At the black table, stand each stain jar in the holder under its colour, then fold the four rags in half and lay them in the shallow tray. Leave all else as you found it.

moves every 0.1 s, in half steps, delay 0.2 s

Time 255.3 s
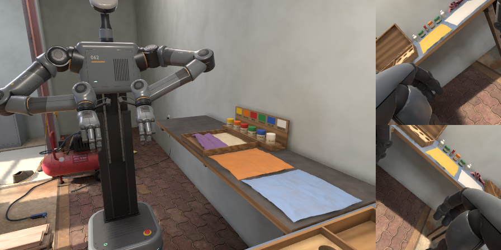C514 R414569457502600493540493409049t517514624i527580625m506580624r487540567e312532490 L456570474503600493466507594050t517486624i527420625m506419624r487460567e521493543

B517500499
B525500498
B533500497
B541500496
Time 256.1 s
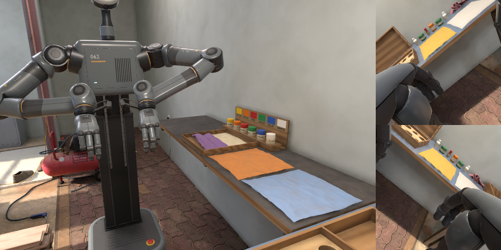C514 R421569435502600493539492408049t517514624i527580625m506580624r487540567e319532472 L464570451503600493467507594050t517486624i527420625m506419624r487460567e529493522

B565499494
B568500496
B570500497
B570500494
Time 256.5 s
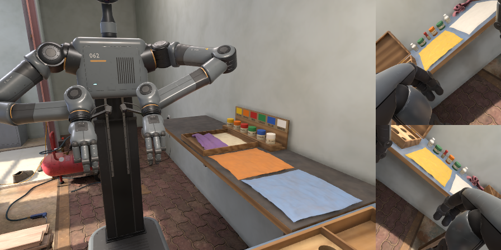C514 R429569408502600493537492408049t517514624i527580625m506580624r487540567e327532448 L472570424503600493469507595050t517486624i527420625m506419624r487460567e538493495

B570499493
B568499494
B566499495
B562500496
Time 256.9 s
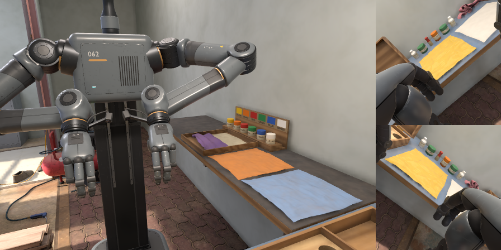C514 R438570379502600493536493407049t517514624i527580625m506580624r487540567e337532421 L481570394503600493471507595050t517486624i527420625m506419624r487460567e548493464

B558500496
B553500496
B547500495
B540500496
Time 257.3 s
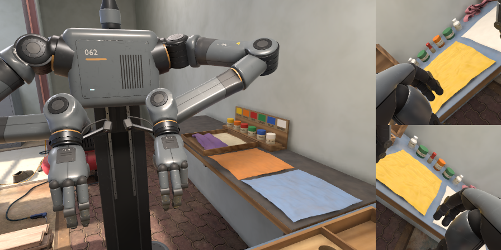C514 R445570353502600493535493406049t517514624i527580625m506580624r487540567e345532396 L489570368502600493472507596050t517486624i527420625m506419624r487460567e557493436

B534500497
B526500498
B518500499
B510500499
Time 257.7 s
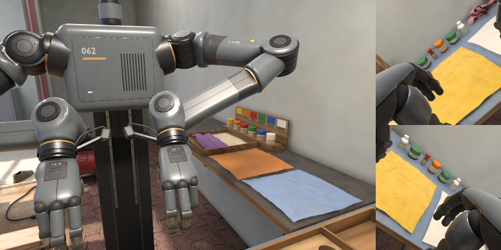C514 R449570337502600493534493406049t517514624i527580625m506580624r487540567e350532379 L493570351502600493473507596050t517486624i527420625m506419624r487460567e562493417

B503500501
B500500505
B499500512
B500500520
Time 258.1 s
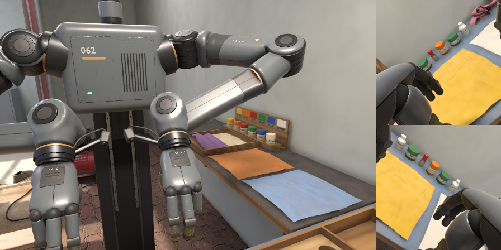C514 R450570334502600493534493406049t517514624i527580625m506580624r487540567e351532375 L494570348502600493473507596050t517486624i527420625m506419624r487460567e564493412

B500500527
R503500499 B500500533
L502500501 B500500539
B500500544
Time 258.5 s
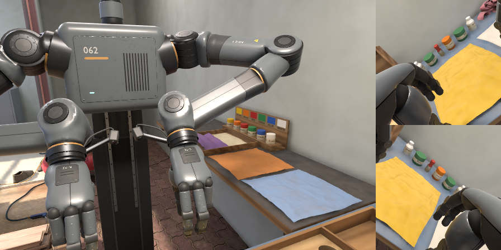C514 R457570335502600493539493408049t517514624i527580625m506580624r487540567e355532370 L500570351503600493467507594050t517486624i527420625m506419624r487460567e566493418

R502500501 B500500549
L502500501 B500500554
B500500559
B500500564
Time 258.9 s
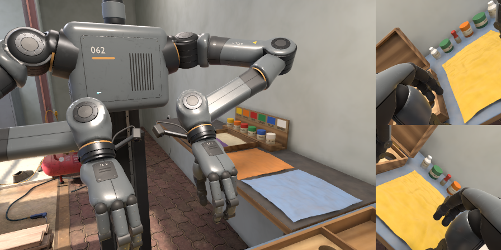C514 R474569338503600493552492415049t517514624i527580625m506580624r487540567e366533360 L514570361504600494454507589050t517486624i527420625m506419624r487460567e569493435

B500500568
B500500572
B500500575
B500500578
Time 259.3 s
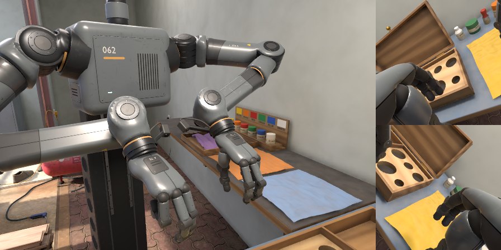C514 R495570347505600494568493427049t517514624i527580625m506580624r487540567e385533347 L530570377505600495438507578050t517486624i527420625m506419624r487460567e569493460

B500500581
B500500583
L499500502 B500500584
B500500585
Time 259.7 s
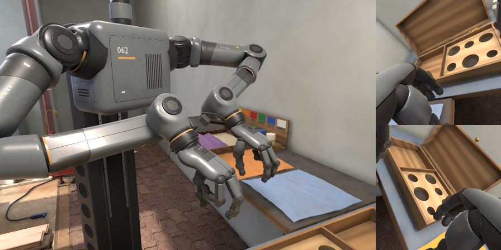C514 R518570363506600495583493445049t517514624i527580625m506580624r487540567e411533337 L545570400506600496421507561050t517486624i527420625m506419624r487460567e563493490

B500500585
R499500502 B500500585
B500500584
B500500583
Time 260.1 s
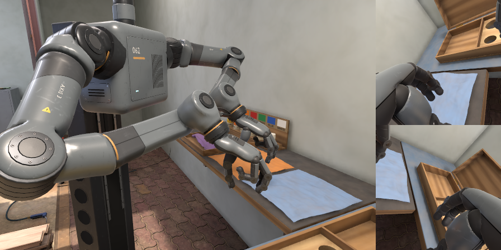C514 R538570385507600497594493468049t517514624i527580625m506580624r487540567e440533333 L554570428507600498408507539050t517486624i527420625m506419624r487460567e549493520

R500498500 B500500582
B500500579
B500500576
B500500572
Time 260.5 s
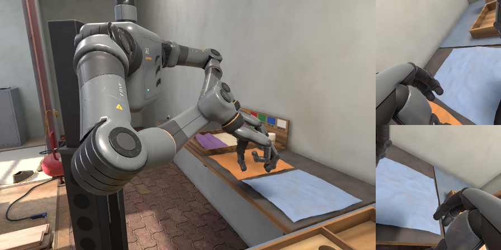C514 R551569412507600499599493492049t517514624i527580625m506580624r487540567e470533337 L556570457507600499401507515050t517486624i527420625m506419624r487460567e528493544

B500500568
B500500564
B500500560
B500500555
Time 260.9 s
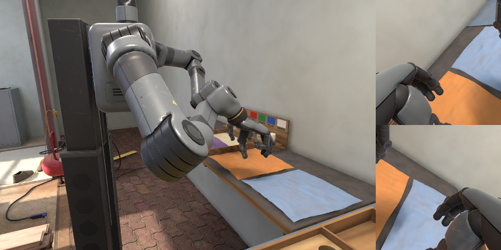C514 R556569436507600500599493514049t517514624i527580625m506580624r487540567e494533346 L551570482507600501400507493050t517486624i527420625m506419624r487460567e505493562

R499500497 B500500549
B500500543
L501498498 B500500537
B500500532
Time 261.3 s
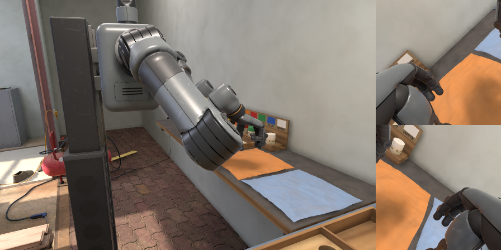C514 R557569455507600502595493530049t517514624i527580625m506580624r487540567e511533356 L545570499507600502403507477050t517486624i527420625m506419624r487460567e485493571

L501500498 B500500525
B500500519
B500500512
R501500498 B500500506
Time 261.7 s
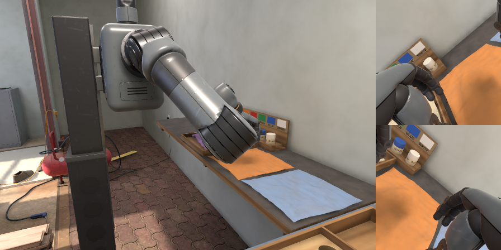C514 R556569465507600502592493538049t517514624i527580625m506580624r487540567e520533364 L540570508507600503405507468050t517486624i527420625m506419624r487460567e473493575

hold
L501500498
hold
hold
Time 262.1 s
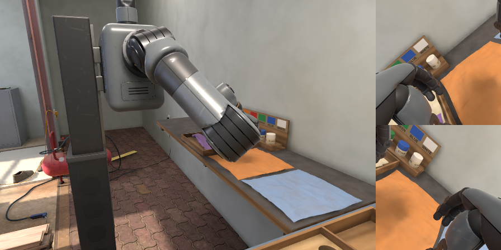C514 R556569467507600502591493540049t517514624i527580625m506580624r487540567e522533366 L539570510507600503406507467050t517486624i527420625m506419624r487460567e470493575

R509504500 L509504500
R522508501 L520508502
R533512502499500502500 L530516503499498502500
R542518502498502504500 L538522502498498504500
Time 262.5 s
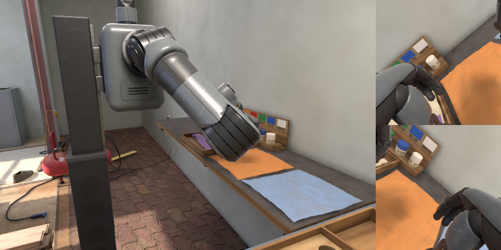C514 R557570467507600502591493540049t517514624i527580625m506580624r487540567e522533366 L541570510507600503406507467050t517486624i527420625m506419624r487460567e471493575

R544522503 L539524503
R542526502501502503500 L539526503499500502500
R538528501 L535530503498498504500
R536532501499500502500 L532534504e522512485
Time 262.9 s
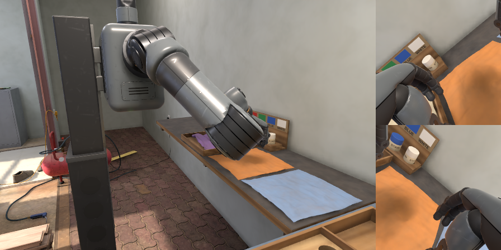C514 R566574468505600501592495539049t517514624i527580625m506580624r487540567e524532367 L549575510505600502406505466050t517486624i527420625m506419624r487460567e475496573

R530536503498500504500 L529538505499498502500
R528540504 L526542503498498504500
R522542505499502502500 L519544503
R514544503499502502500e502508513 L512544502497498501500
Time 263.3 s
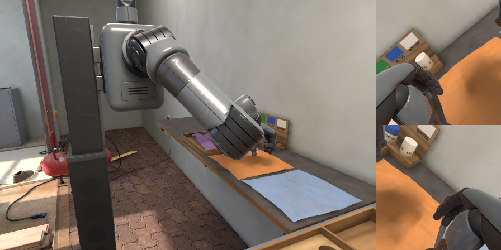C514 R574582468502600501592498538049t517514624i527580625m506580624r487540567e525533370 L555583511502600501407502464050t517486624i527420625m506419624r487460567e480499569

R511546501499502502500 L509546500
R508544502 L507544499499498502500
R504534502 L504532500e508514489
R501522498 L503520499
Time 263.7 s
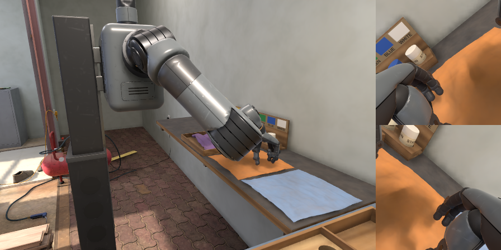C514 R577592469501600500593499537049t517514624i527580625m506580624r487540567e525535373 L558594511500600500407500463050t517486624i527420625m506419624r487460567e482505566

R498510499502500501500 L500508500
L498504499
R500498500
hold
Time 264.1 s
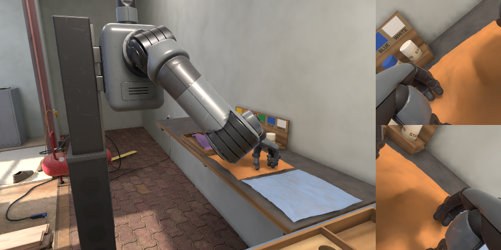C514 R577596469500600500593500537049t517514624i527580625m506580624r487540567e524537374 L559597511500600500407500463050t517486624i527420625m506419624r487460567e483508564

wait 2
R500502500 L500502500
R500506500 L499506502
R500510500497500501500 L499510502
R500508500 L500510500
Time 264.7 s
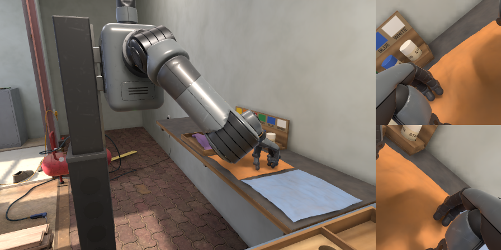C514 R577596469500600500593500537049t517514624i527580625m506580624r487540567e524537374 L559598511500600500407500463050t517486624i527420625m506419624r487460567e483508564

R500504500
L500502500
hold
hold
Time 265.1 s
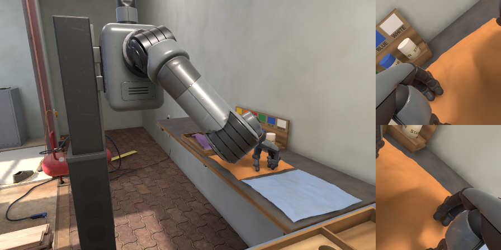C514 R577598469500600499593500537049t517514624i527580625m506580624r487540567e524537375 L559599512500600500407500463050t517486624i527420625m506420624r487460567e483509564

R500502500t500503500i500497500m500498500 Lt500498500i500503500m500502500
Rt500505500i500495500m500495500 L500502500t500495500i500505500m500505500
Rt500505500
Rt500505500i500495500m500495500 Li500505500m500505500
Rt500504500i500495500m500495500 Lt500495500i500505500m500505500
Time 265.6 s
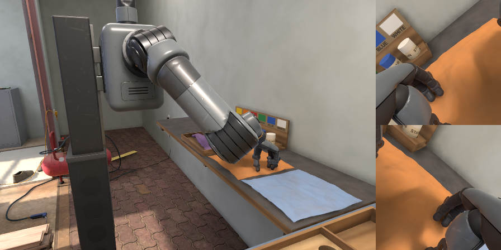C514 R577598469500600499593500537044t517517624i526577625m506577624r487540567e524538375 L559599511500600500407500463046t517486624i526423625m506422624r487460567e483509564

Rt500504500i499495500m500495500 Li500505500m500504500
Rt500504500i499495500m500495500 Lt500495500i500505500m500504500
Rt500504500i499494500m500495500 Lt500494500i500505500m500504500
Rt500504500i499494500m500495500 Li500505500m500504500
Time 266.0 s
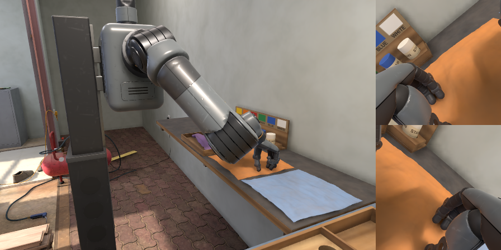C514 R577598469500600499593500537033t517521624i526572625m506571624r487540567e524538375 L559599511500600500407500463040t516484624i526429625m506428624r487460567e483509564

Rt500504500i499494500m500495500 Lt501493499i500505500m500504500
Rt500505500i499493500m500495500 Lt501497499i500505500m500504500
Rt500505500i499493499m500495500 Li500505500m500504500
R500502500t500505500i499492499m500495500 Li500505500m500504500
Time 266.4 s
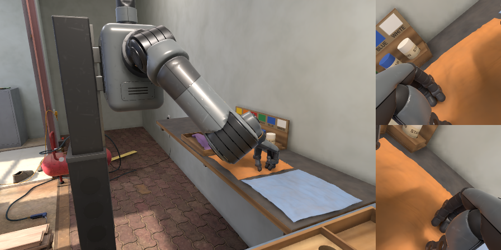C514 R577598469500600499593500537023t517526624i525566625m506565624r487540567e524538375 L559599511500600500407500463032t516482624i525435625m506432624r487460567e483509564

Rt500505500i499492499m500495500 Li499506500m500504500
Rt500505500m500495500 Li499506499m500504500
Rt500505500i499494500m500495500 Li499507499m500504500
Rt500505500i499494500m500495500 Li499507499m500504500
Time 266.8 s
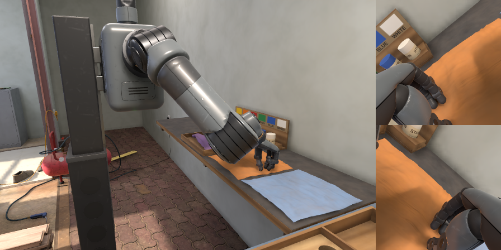C514 R577598469500600499593500537011t517531624i525559625m506559625r487540567e524538375 L559599512500600500407500463026t517480623i525439625m506437624r487460567e483509564

Rt500506500i499494500m500495500 Lm500505500
Rt500506500i499492499m500495500 Li499507499m500505500
Rt500506500i499492498m500495500 Li499507499m500505500
Rt500506500m500495500 Li500505499m500505500
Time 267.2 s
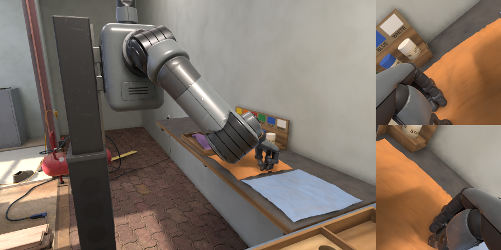C514 R577598469500600499593500537000t517537624i524555626m506554625r487540567e524538375 L559599512500600500407500463021t517480623i524444625m506442624r487460567e483509564

Rt500507500m500495500 Li500501499m500505500
Rt501507498m500497499r500500499 Lm500505500
Rt502516494i499491497m500493496r500500497 Lm500505500
Rt503523491i499487495m500489494 Lt500494500i500501500m500502499
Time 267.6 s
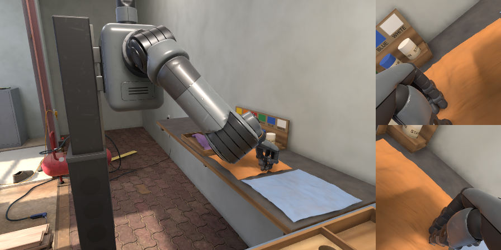C514 R577598469500600499593500537000t516540625i524551625m506550626r487540567e524538375 L559599512500600500407500463016t517480623i524447624m506447625r487460567e483509564

Rt503523490i499486494r500500497 Lt501486498i500506498m500505497r500500498
Rt503522491r500500497 L498504499t500495500i500502500m500504499r500500499
R500496500t503516493i499491496m500496496r500500499 L500502500501500503500t500496500i500503500
R500490500t501498498i501507501m500511501r500500501 L504502502500500504500t500500501i500501501r500500501
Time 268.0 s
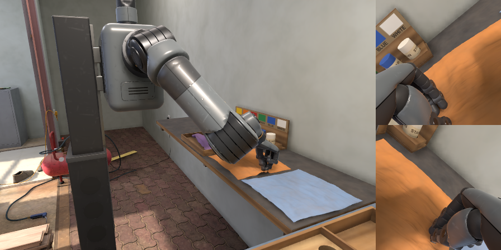C514 R577598469500600499593500537000t516543624i524551625m506547624r487540564e524538375 L559600511500600500407500463007t517474623i524450623m506451623r487460566e483509564

R496490498501502498500t501485500i502517500m500521500r500500504 L504502502497500505500i500503500
R490494497t500478500i502519500m500518501 L502502501496500507500t500491499m500503499r500500499
R484498496501500498500m500516500 Lt501483496i500505498m500506497r500500497
R485500494i501508499 Lt502478493i499508496m500508495
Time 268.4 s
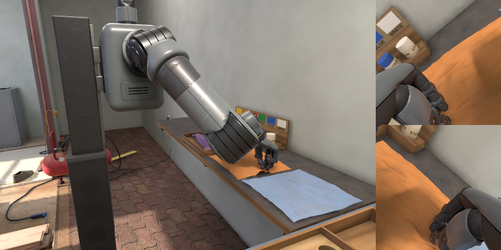C514 R576597468501600499593500536007t517537623i525560625m506560625r487540565e524537374 L559600512496600499407496463004t517474624i524452624m506454624r487460567e484508564

R489500496501500498500t500496500 L500500500i499509496r500500497
Lt501486495m500505497r500500497
Lt501487496r500500497
R500500500t500499500 Lr500500497
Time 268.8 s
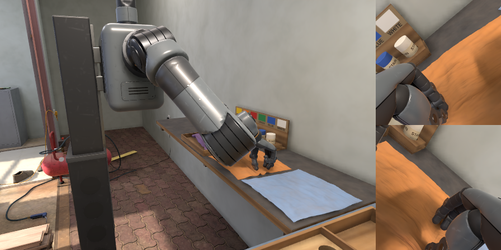C514 R574596467502600500593498536033t517522623i526572624m506572625r487540566e522538372 L559600512495600498407495463000t517463621i523453624m506457622r487460563e484508563

Lr500500497
hold
Lt502486495r500499498
Li499509496r500499498
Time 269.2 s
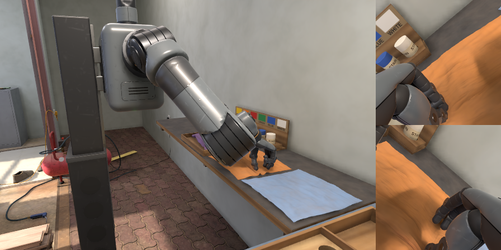C514 R574596467502600500593498536033t517522623i526572624m506572625r487540566e522538372 L559600512495600498407495463000t517463622i523453624m506457622r487460559e484508563

hold
Lr500499499
Lr500498499
hold
Rt500498501
R500492500 L500492500
R498482499 L500480500
R498482499t501500500 L500482500
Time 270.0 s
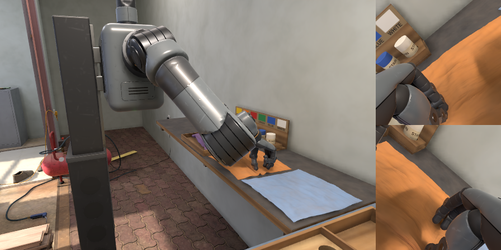C514 R574596467502600500593498536034t517521623i526572624m506572625r487540566e522538372 L559600512495600498407495463000t517463622i523453624m506457622r486457556e484508563

Rt500501499
R500498500
Lt501491497i500504498m500499499r500499499
Lt500499500i500499500m500495501r500499498
